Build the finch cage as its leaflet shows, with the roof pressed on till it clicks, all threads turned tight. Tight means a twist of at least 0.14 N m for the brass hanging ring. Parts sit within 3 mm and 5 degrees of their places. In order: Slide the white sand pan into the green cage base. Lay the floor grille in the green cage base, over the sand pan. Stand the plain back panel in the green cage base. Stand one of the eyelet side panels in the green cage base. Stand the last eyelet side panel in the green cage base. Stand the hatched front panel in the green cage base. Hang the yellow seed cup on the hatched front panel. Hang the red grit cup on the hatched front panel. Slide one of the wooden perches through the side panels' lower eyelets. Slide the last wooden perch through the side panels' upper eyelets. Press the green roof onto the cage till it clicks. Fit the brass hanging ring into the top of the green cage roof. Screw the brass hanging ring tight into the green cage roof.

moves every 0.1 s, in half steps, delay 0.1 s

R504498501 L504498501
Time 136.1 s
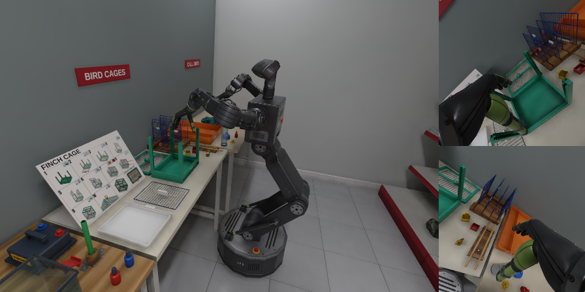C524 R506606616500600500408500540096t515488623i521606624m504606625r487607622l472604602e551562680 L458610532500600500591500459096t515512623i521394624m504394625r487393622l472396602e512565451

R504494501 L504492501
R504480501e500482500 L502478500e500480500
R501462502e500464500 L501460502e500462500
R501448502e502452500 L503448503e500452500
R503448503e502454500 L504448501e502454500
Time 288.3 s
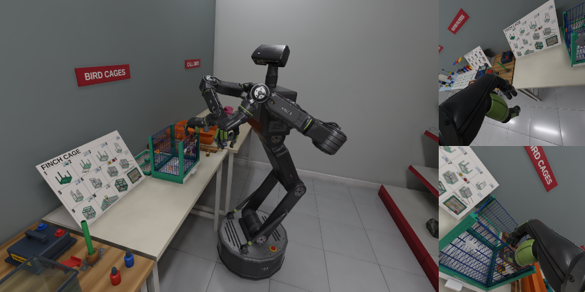C524 R467617527469588535412460525016t515531625i523563626m506561625r490540562l478540555e488556574 L512591438500600500597500523023t515472624i523435626m506434625r490460566l479462559e602576427

Rl500500502
hold
Rr500501501l501500502
Rr500501501
Rr500501501
R501494502r500500501l500499501
R501472502r500500501
R501446504e507464504
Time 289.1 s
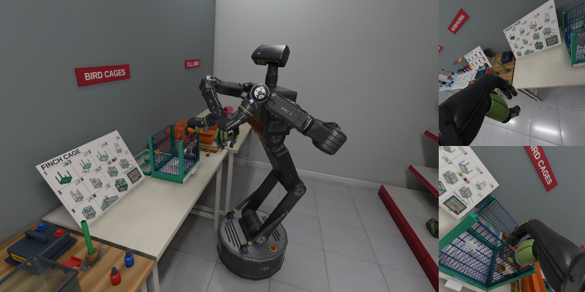C524 R467616527470588535412460525016t515531625i523562625m506562625r490540566l479539559e488555574 L512591438500600500597500523023t515472624i523435626m506434625r490460566l479462559e602576427

R501438504l500500501e511452505
R501446502e512458503
R501468502e508478500
hold
hold
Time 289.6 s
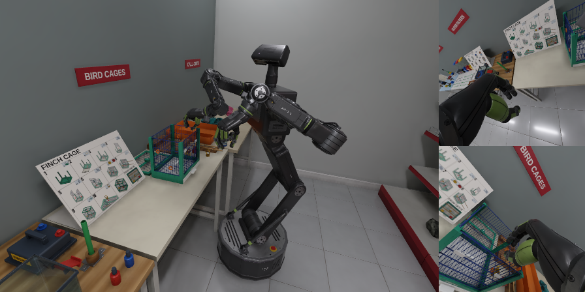C524 R467605527469588535412460525016t515531625i523562625m506562625r490540566l478539560e490547575 L513591438500600500597500523023t515472624i523435626m506434625r490460566l479462559e602576427

hold
B500500499
B499500490
B498501473
B498502455
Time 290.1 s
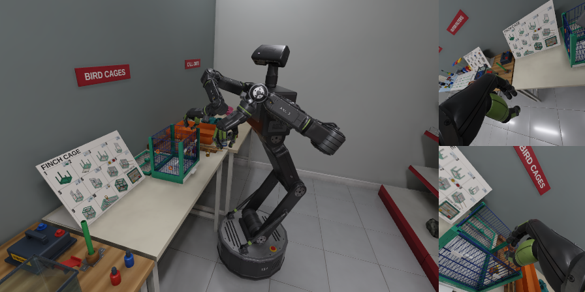C524 R466605531471588536413460528016t515531625i523562625m506562625r490540566l478539560e491547578 L509591440500600500598500520023t515472624i523435626m506434625r490460566l479462559e597576426

B497502442
B497502438
B497502442
B497502453
R504496501 B498501469
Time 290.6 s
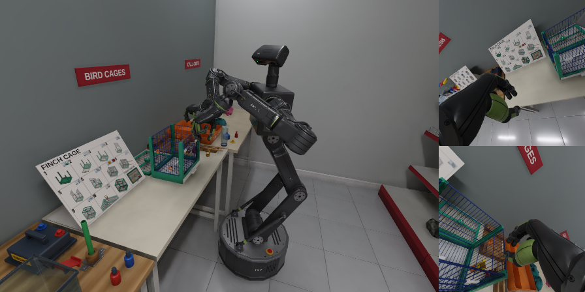C524 R464605555479589541421460546016t515531625i523562625m506562625r490540566l478539560e498547596 L487591457500600500600500499023t515472624i523435626m506434625r490460566l479462559e571576424

B499501487
hold
hold
hold
hold
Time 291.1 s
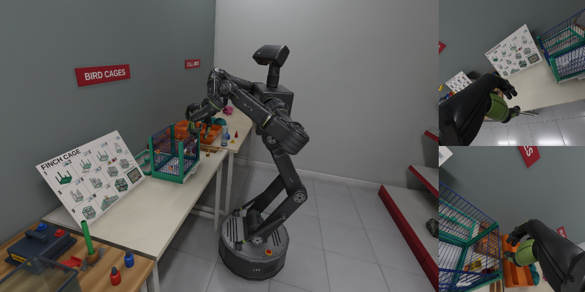C524 R464605557480588542422460547016t515531625i523562625m506562625r490540566l478539560e499547597 L485591458500600500600500497023t515472624i523435626m506434625r490460566l479462559e568576424

hold
hold
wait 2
Rt500499500i500503501m500499500
Rt500489502i500514503m499491492
Rt500473502i498530503m499482474
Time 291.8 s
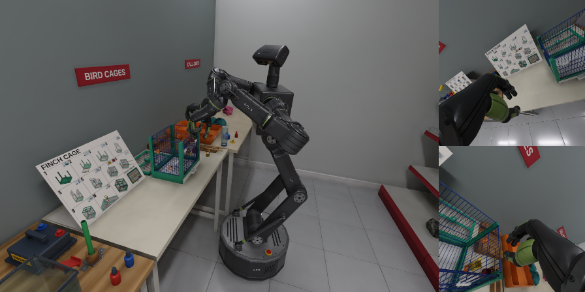C524 R464605557480588542422460547017t515530625i523564626m506561625r490540566l478539560e499547597 L485591459500600500600500497023t515472624i523435626m506434625r490460566l479462559e568576424

Rt500463499i496536499m500483458
Rt500468496i492528495m501494463
Rm501499479
hold
Rm500500496
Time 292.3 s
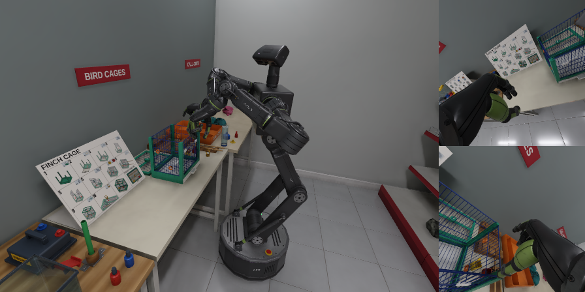C524 R464605557480588542422460547070t515489623i516605624m506543578r490540566l478539560e499547597 L485591459500600500600500497023t515472624i523435626m506434625r490460566l479462559e568576424

hold
hold
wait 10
R503490507498498500500t500504501i500496501
R502482511496496499500t500516502i500482502
R501478515496494499500t500516501e497496522
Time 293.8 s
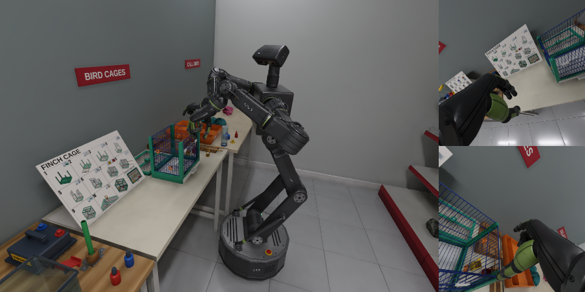C524 R464603558480589541421461547063t515493624i515599625m506544575r490540566l478539560e499546599 L485591459500600500600500497023t515472624i523435626m506434625r490460566l479462559e568576424

R501478515497494497500t500512500i500486500e496498526
R500480516497494497500t500509500i500489500e497496530
R499484520497492497500t500513500i500488500e496500534
R498492526495492497500t500513500i500488500e492512541
R497500530495492497500t500510500i500488500
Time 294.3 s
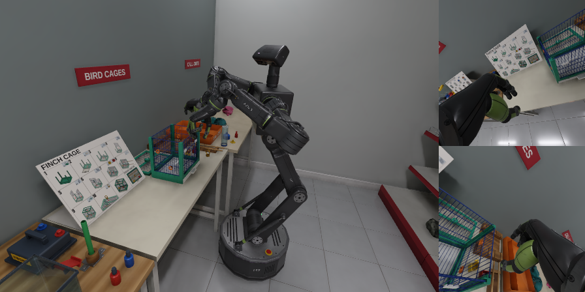C524 R464599562479591536417464542030t515515625i515576625m506544575r490540566l478539560e498546609 L485591459500600500600500497023t515472624i523435626m506434625r490460566l479462559e568576424

R497506532495492497500t500509500i500488500
R497510530495490497500t500509500i500490500
R498516526495490497500t500510500i500495500
R498524524495490497500t500502499i500496499m500500499
R498532524493490496500t501506498i501492498m500500497r500500497l501500498
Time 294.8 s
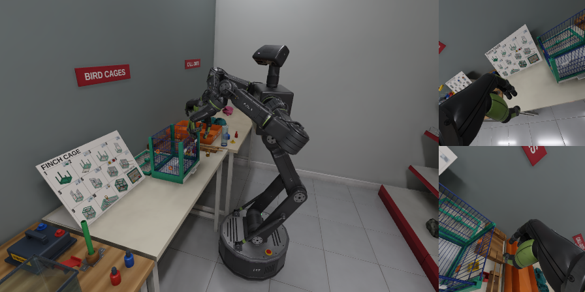C524 R462603569480593529412469537011t515527625i516564625m506544574r490540566l478539560e498548620 L485591459500600500600500497023t515472624i523435626m506434625r490460566l479462559e569576424

R498540526493488494500t500502500i500498500m500500499r500501500l501500500
R498548526494486492500t500506499i500497499m500500499r500500499l501500499
R498554528492484492500t500505499i500497499m500500497r500500497l500500497e503524548
R499568533490480491500t500499500i500501500m500500501r500500501l500500501e505532557
R498580534488476489500t500502500i500498500m500500501r500501500l500500501e509540566
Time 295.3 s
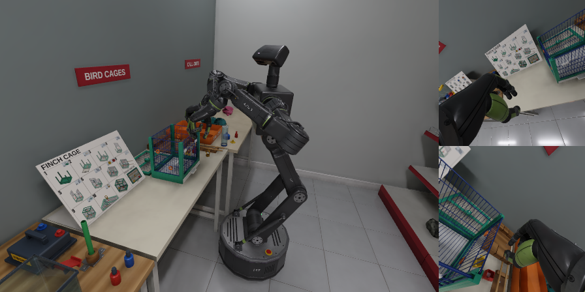C524 R461618575483596520406478526003t515533623i516558624m506544571r490540563l479539557e498555634 L485591459500600500600500497023t515472624i523435626m506434625r490460566l479462559e569576424

R496588536487476487500t500496501i499505501m500500503r500500503l500500502e513546567
R496592536487474485500t500502500i500499500m500500501r500500501
R496592534487474487500t500499501i499504501m500500501
R497596532489476487500
R498598524491478488500e515548534
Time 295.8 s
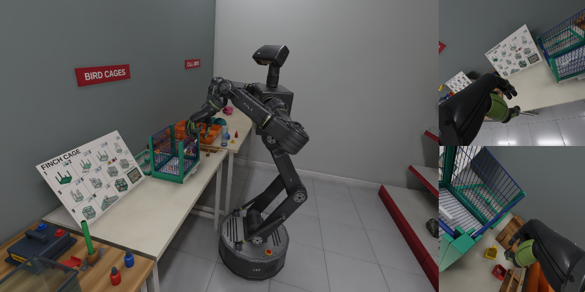C524 R459643583493600506400492505006t515531624i515561625m506544574r490540566l479539559e503569650 L485590459500600500600500497023t515472624i523435626m506434625r490460566l479462559e569576424

R500596516491478488500e510546517
R500578510494484492500i500501500e507540512
R500558508495490495500e505534505
R501532504497494497500e502520500
hold
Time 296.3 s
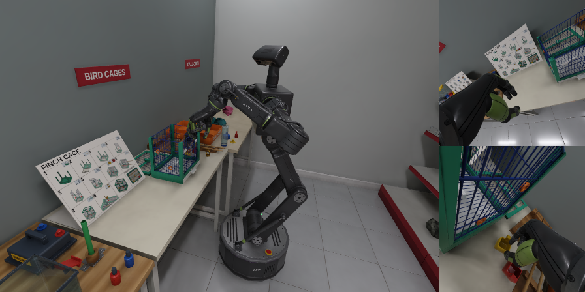C524 R459662586500600500400500492007t515531625i515562625m506544574r490540566l479539559e505578653 L485591459500600500600500497023t515472624i523435626m506434625r490460566l479462559e569576424

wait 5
R502498500
hold
hold
hold
R500518502
R497538503499498498500
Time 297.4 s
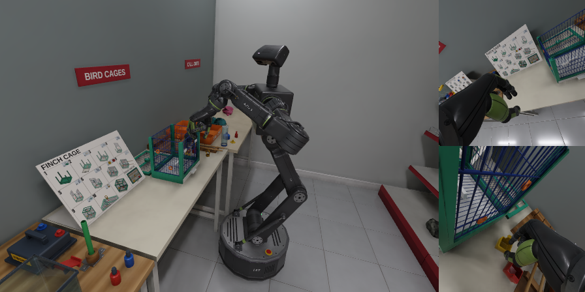C524 R459664585500600500400500491007t515531625i515563625m506544574r490540566l479539559e504579653 L485591459500600500600500497023t515472624i523435626m506434625r490460566l479462559e569576424

R497546503
R500538502
R502522500
hold
hold
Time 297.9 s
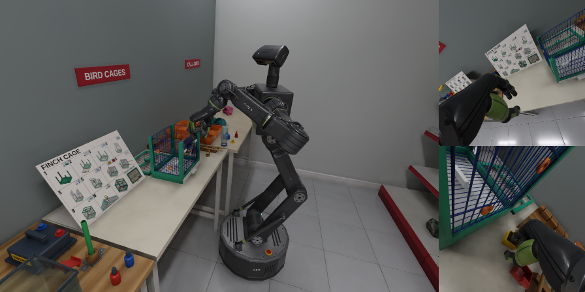C524 R458672585501600499400501491007t515531625i515563625m506544574r490540566l479539559e505585652 L485591459500600500600500497023t515472624i523435626m506434625r490460566l479462559e569576424

Rt500506500i500496500
hold
Ri500496500
Rt500505500i501495500
Rt500505500
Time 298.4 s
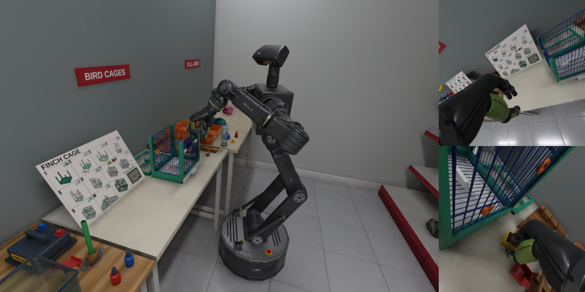C524 R458672585501600499400501491000t515537625i516558625m506544574r490540566l479539559e505585652 L485591459500600500600500497023t515472624i523435626m506434625r490460566l479462559e569576424

Rt500505500i501495500
Rt500504500i500495500
Rt500504499i500497499
Rt501508497i501493497m500500498r500500498l500500498
Rt501511495i502490495m500500497r500500497l501500497
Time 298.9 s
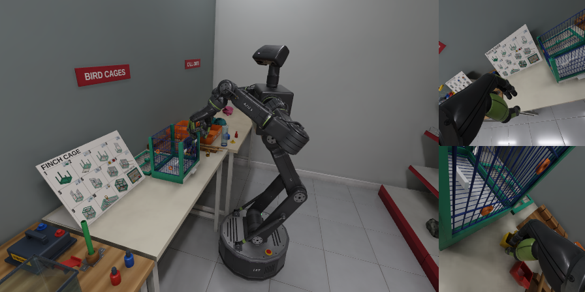C524 R458672585501600499400501491000t515541625i516555626m506544574r490540565l479539559e505585652 L485591459500600500600500497023t515472624i523435626m506434625r490460566l479462559e569576424

Rt501510496m500500497r500500497
Rt501511496i502489496m500500497r500500497l501501497
Rm500500497r500500497e508518508
Rm500500497r500500497l500500498e521544517
Rm500500497r500500497l500500498e526556519
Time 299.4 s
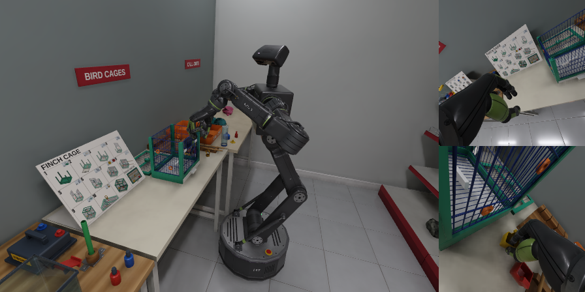C524 R458672585501600499400501490000t515542624i516555625m506544569r490540560l479540555e507589653 L485591459500600500600500497023t515472624i523435626m506434625r490460566l479462559e569576424

Re529558517
Rm500500497r500501497l500501498e530560511
Re533562508
Rm500500497l500501498e532558503
Rm500501498r499501499e533556500
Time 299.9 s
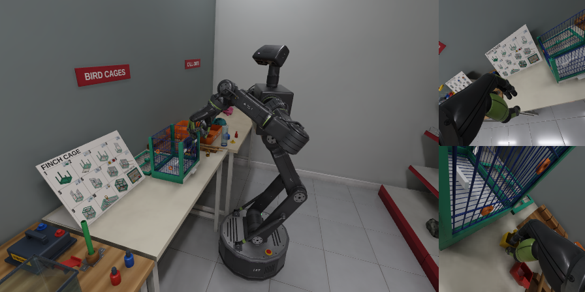C524 R458672585501600499400501490000t515541624i517554625m506544565r491541557l479541552e515605657 L485590459500600500600500497023t515472624i523435626m506434625r490460566l479462559e569576424

Re534556496
Re535558492
Rm500500499r500502499e534556487
Re535556482
Re536556478
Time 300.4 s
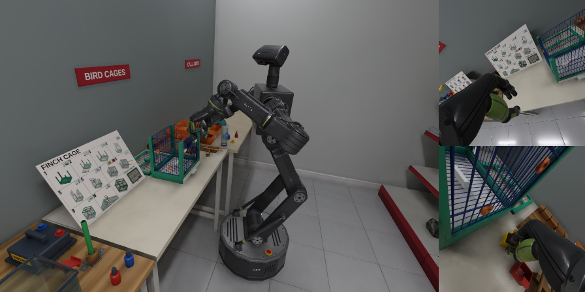C524 R458672585501600499400501490000t515541624i517554625m506545563r490543556l478541551e524620654 L485591459500600500600500497023t515472624i523435626m506434625r490460566l479462559e569576424

Re537554474
R506492499e528538478
R511480496502498500500e511514490
R519476488502490500500
R534486477500482500500
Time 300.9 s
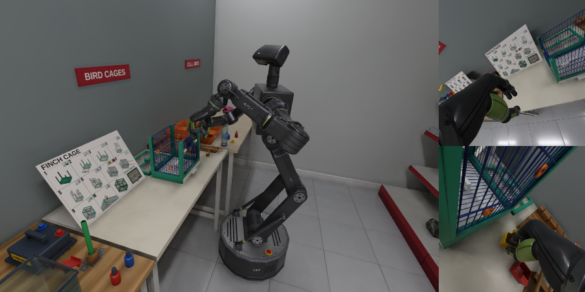C524 R460669584501600500401501487000t515542624i517555625m506545563r490543556l478541551e530627650 L485591459500600500600500497023t515472624i523435626m506434625r490460566l479462559e569576424

R541494473500474500500
R538498476500468500500
R531498483498464500500
R523498489498464500500
R518498492498464500500
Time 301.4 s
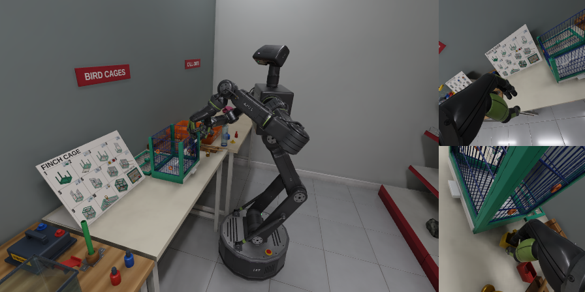C524 R469668578501600500409500459000t515542624i517555625m506545563r490543556l478541551e531626654 L485591459500600500600500497023t515472624i523435626m506434625r490460566l479462559e569576424

R514498495500464500500
R509498496500464500500
R509498498498464500500
R509498498498464500500
R506498499500464500500
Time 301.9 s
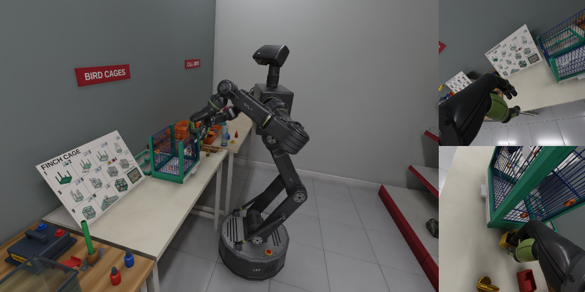C524 R471668577501600500427500431000t515542624i517555625m506545563r490543556l478541551e529621659 L485591459500600500600500497023t515472624i523435626m506434625r490460566l479462559e569576424

R504498501500464500500
R500498502500464498500
R497500505500464498500
R495498505498464500500
R497498505498464500500
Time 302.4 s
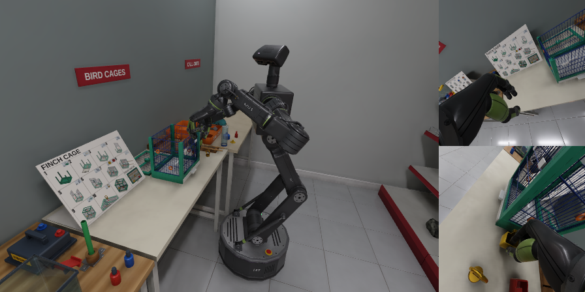C524 R471668577501600500454501411000t515542624i517555625m506545563r490543556l478541551e525615660 L485591459500600500600500497023t515472624i523435626m506434625r490460566l479462559e569576424

R497498503500464500500
R497500503500466500500
R497502503500470500500
R499508504500478500500
R501516502500488500500t502510497
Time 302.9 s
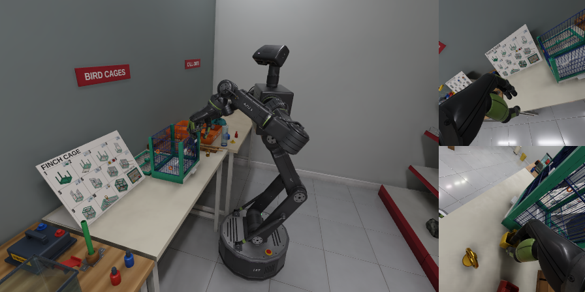C524 R469669577501600501481501402000t515542624i517555625m506545563r490543556l478541551e521614657 L485591459500600500600500497023t515472624i523435626m506434625r490460566l479462559e569576424

R503516503
R501508502
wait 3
Rt501505498i501495498
Rt499500500i500499500
Rt500498500i500502500
Rt500496500i499504500
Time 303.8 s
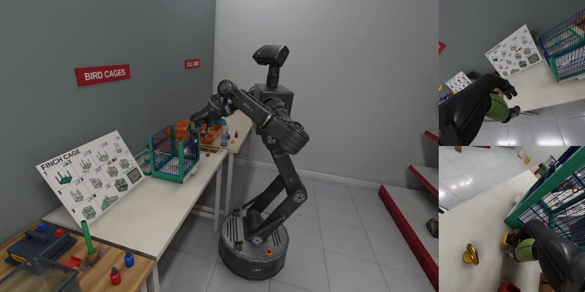C524 R469672577501600501482501402000t515540625i517555626m506545563r490543556l478541551e522615656 L485591459500600500600500497023t515472624i523435626m506434625r490460566l479462559e569576424

Rt500490500i499509500m500500502r500499502l500499501
Rm500497504r500496503l501497503
Rt500494500i499504500m500499507r500499505l500498505
Rm500500504r500499504
Rm500500503r500501505l500500502
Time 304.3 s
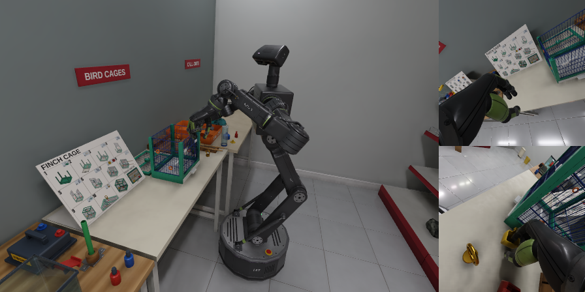C524 R469672577501600501482501402008t515530625i515564626m507543568r490541560l478539555e522615656 L485591459500600500600500497023t515472624i523435626m506434625r490460566l479462559e569576424

Rm500500502l501500502
Rr500500503
Rm500500502r500500502l501500502
Rm500500502l500500502
R502484500m500500502r500499501
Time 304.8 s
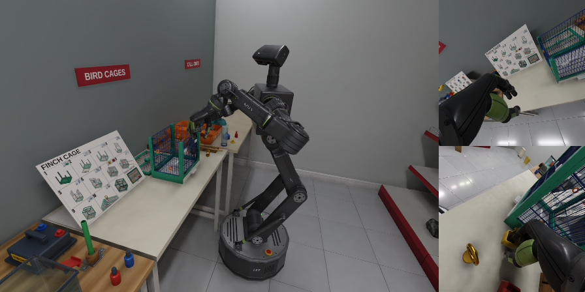C524 R469672577501600501482501402008t515530625i515563626m507543571r490541565l479539558e522615656 L485591459500600500600500497023t515472624i523435626m506434625r490460566l479462559e569576424

R502458500m500500502r500499501
R500430502498506500500m499500502l500500501e490468516
R500414502498516500500
R500398502499532498500m500501501
R500378502497552495500m500501501
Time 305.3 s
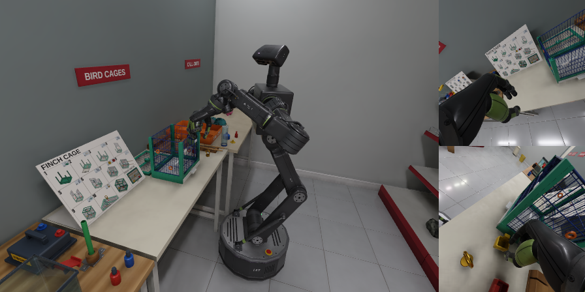C524 R469653577502600500471500404008t515530625i515563626m506543574r490540566l478539559e520607661 L485591459500600500600500497023t515472624i523435626m506434625r490460566l479462559e569576424

R500364502495564495500
R502362500495568495500
R502376500495562495500
R502400500497552495500
R505434497497542495500
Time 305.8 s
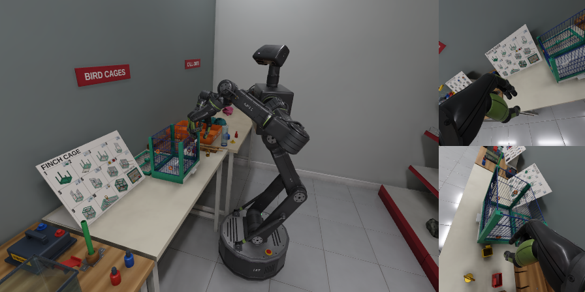C524 R470621577505600494425500434008t515530625i515563625m506544574r490540566l478539559e516596663 L486591459500600500600500497023t515472624i523435626m506434625r490460566l479462559e569576424

R511468490497538497500e482484488
R515494489497538497500
R517508490497538497500
R514528491496538499500
R509558496496536499500
